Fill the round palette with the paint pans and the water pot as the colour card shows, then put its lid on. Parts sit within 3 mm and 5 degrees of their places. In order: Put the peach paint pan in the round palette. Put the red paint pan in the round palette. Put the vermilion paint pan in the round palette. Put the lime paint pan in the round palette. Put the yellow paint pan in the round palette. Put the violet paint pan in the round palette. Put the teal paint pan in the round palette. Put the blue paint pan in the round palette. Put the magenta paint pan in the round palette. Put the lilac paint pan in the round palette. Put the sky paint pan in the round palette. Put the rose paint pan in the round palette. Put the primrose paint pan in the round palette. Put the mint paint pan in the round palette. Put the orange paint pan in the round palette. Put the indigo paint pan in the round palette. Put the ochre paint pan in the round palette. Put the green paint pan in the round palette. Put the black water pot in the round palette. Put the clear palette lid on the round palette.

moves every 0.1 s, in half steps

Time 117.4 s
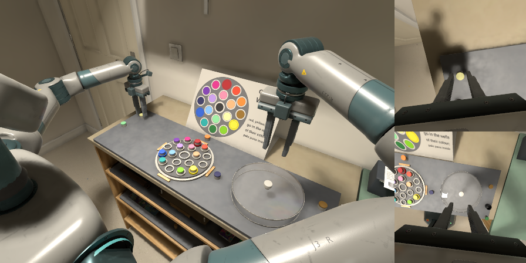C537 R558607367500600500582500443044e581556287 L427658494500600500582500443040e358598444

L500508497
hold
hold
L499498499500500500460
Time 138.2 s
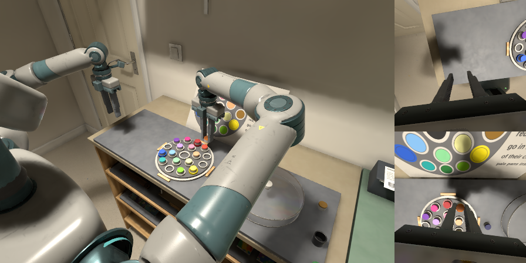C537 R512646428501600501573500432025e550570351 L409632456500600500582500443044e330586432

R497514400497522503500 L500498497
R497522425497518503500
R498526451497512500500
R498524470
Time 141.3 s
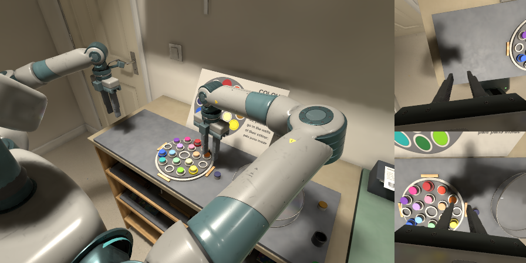C537 R515649404500600500573500432040e563569337 L409632456500600500582500443044e330587432

R537518405500470500500
R530522417500474500500
R522524440
R514518463
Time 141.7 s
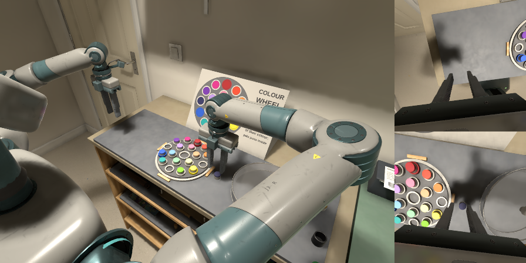C537 R520653391500600501582501442040e571570326 L409632456500600500582500443044e330587432

R505510480
hold
hold
hold
R503518497
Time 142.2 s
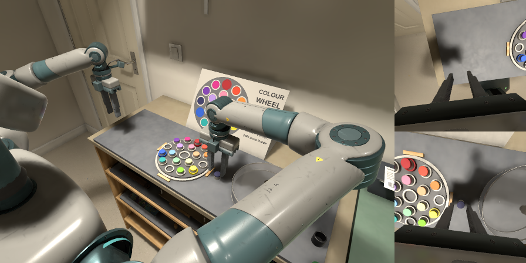C537 R520654390500600500582500442040e572571324 L409632456500600500582500443044e330587432

R504534499
R504536499
R501524499
hold
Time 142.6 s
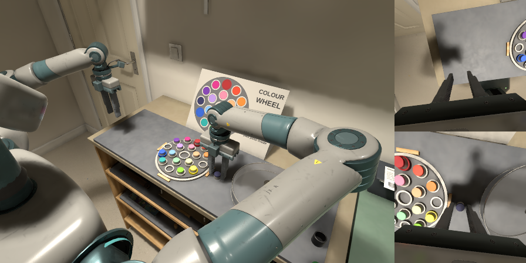C537 R521659390500600500582500442040e573574325 L409632456500600500582500443044e330587432

hold
hold
R500498497500500500460
hold
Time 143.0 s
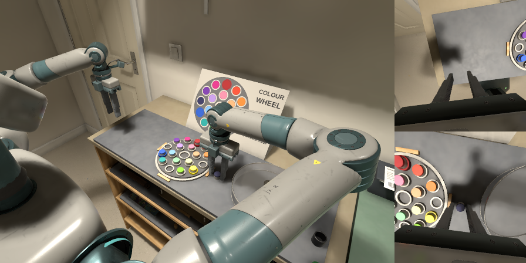C537 R520659390500600500582500442039e573574325 L409632456500600500582500443044e330587432

hold
hold
R500496497
R500478497
R497460500
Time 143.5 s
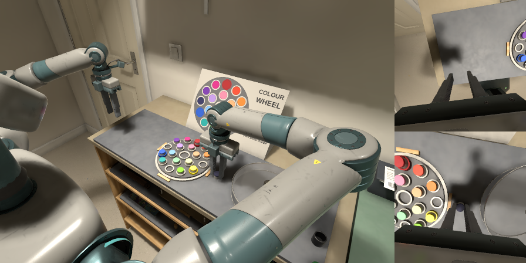C537 R520658390500600500582500442025e573574325 L409632456500600500582500443044e330587432

R485442510e485464510
R466436523
R440442542
R419454558
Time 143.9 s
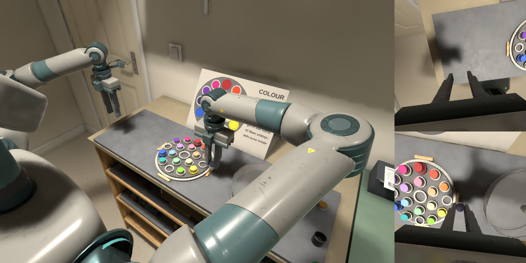C537 R514648395500600500582500442025e569568328 L409632456500600500582500443044e330587432

R404472568
R398486574e417492595
R394494575e412498593
R394498575e407502591
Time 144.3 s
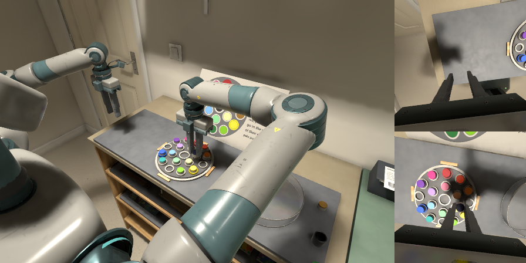C537 R497645407500600499582499442025e556566343 L409632456500600500582500443044e330587432

R394498575e402506587
R397498575
R399498572
R406502565
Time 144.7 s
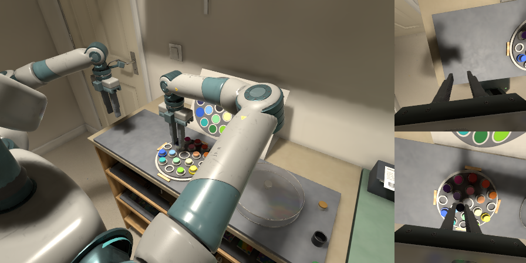C537 R480646420500600499582499442025e540566357 L409632456500600500582500443044e330587432

R422510555
R438518543
R459524528
R476524516
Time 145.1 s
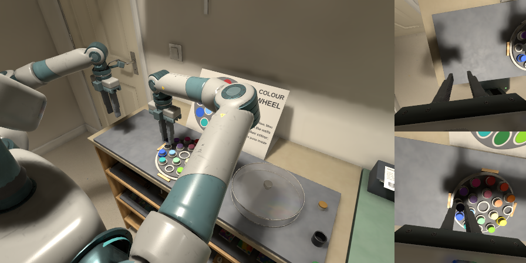C537 R470649428500600500582500442025e528570365 L409632456500600500582500443044e330587432

R489520506
R496514501
hold
hold
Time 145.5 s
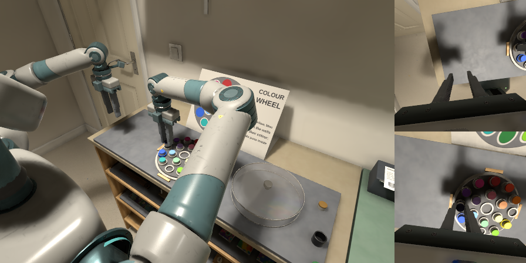C537 R469651429500600500582500442025e527572366 L409632456500600500582500443044e330586432

hold
hold
R501510496
R501518496
R501522496
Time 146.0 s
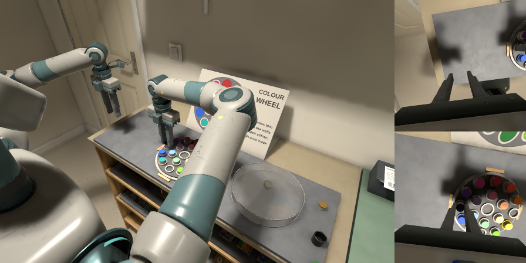C537 R469653428500600500582500442025e527573366 L409632456500600500582500443044e330587432

R500518497
hold
hold
hold
R500500497500498500510
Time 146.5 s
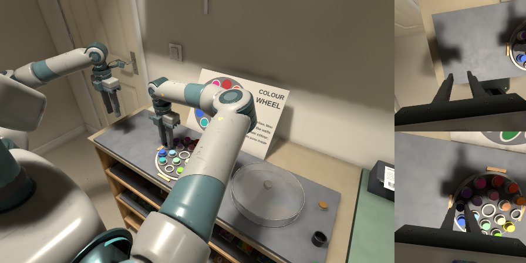C537 R469655428500600500582500442025e527574367 L409632456500600500582500443044e330587432

hold
hold
hold
R500494497
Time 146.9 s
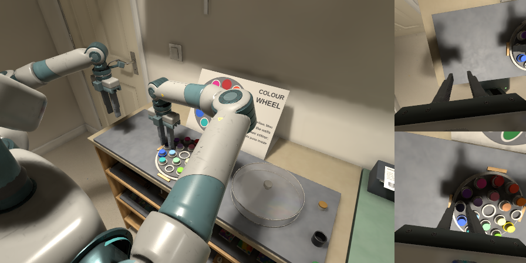C537 R469655428500600500582500443035e527574367 L409632456500600500582500443044e330587432

R500478497
R504458496
R521440487
R542434474500502500505e535460473
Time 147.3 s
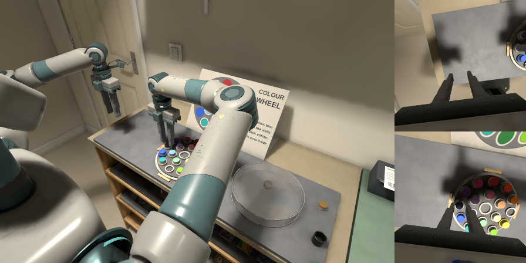C537 R471649428500600500582500443037e527571366 L408632456500600500582500443044e330587432

R573436459e563460455
R598444447e582464441
R616462437e598478430
R623480433e601488425
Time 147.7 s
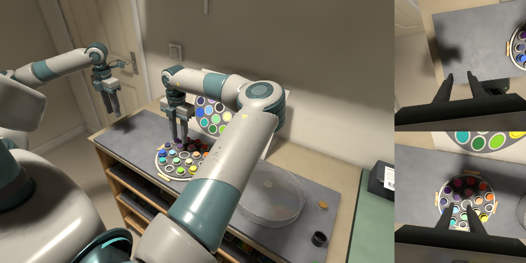C537 R486641419500600501582500442040e540565356 L409632456500600500582500443044e330587432

R628492431e599496421
R628498431
R628498431
R626498430
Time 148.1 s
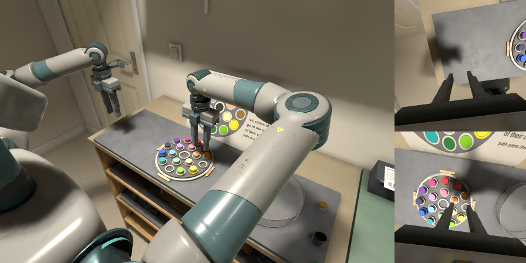C537 R508640408500600501582500442040e557564342 L409632456500600500582500443044e330587432

R628500429
R629500430e575508403
R628500431
R628498431
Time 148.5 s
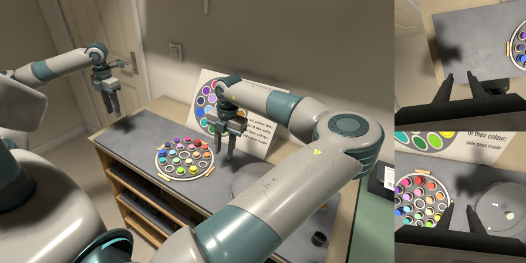C537 R529641397500600500582500442040e570566325 L409632456500600500582500443044e330587432

R626498430
R628498431
R628498431e545516404
R628498431e538514406
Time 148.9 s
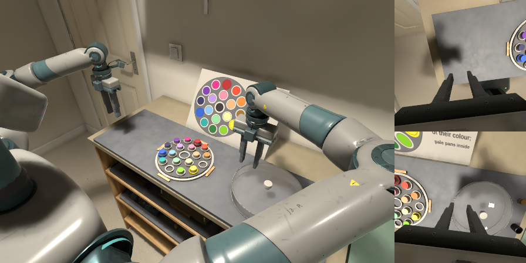C537 R550641386500600500582500443040e580569308 L409632456500600500582500443044e330587432

R629498430e534516407
R629500430e528518413
R628510431e525524416
R625520431e520522425
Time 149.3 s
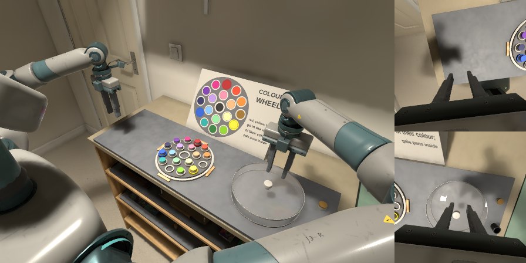C537 R571641375500600500582500442040e585571292 L409632456500600500582500443044e330587432

R625526431
R623528433
R618528436
R611528440
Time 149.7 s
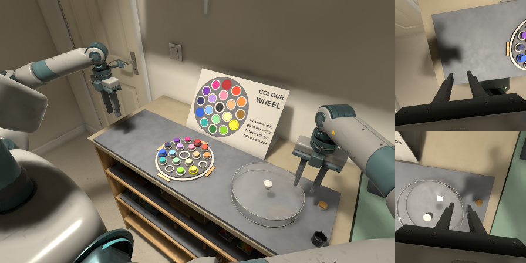C537 R592646364499600500582501442040e588576280 L409632455500600500582500443044e330587432

R593528450
R573528459
R549528472
R529524481
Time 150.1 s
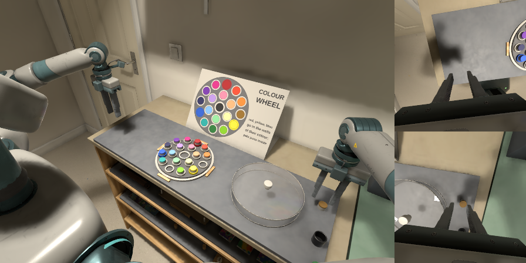C537 R604651358500600500582500442040e589580274 L409632455500600500582500443044e330587432

R514520491
R504516496
hold
hold
